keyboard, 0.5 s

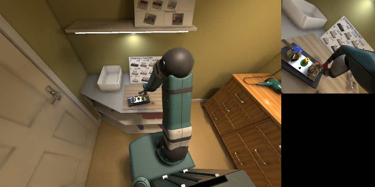R 42 683 552, 0 100 1, -18 -1 98, 8, tips 15 29 125, 16 60 126, 7 45 63. Base. Head -12 52. Camera 821, 0 78 62, 100 0 0

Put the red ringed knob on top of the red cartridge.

> a6 f10 s1 q1 x8
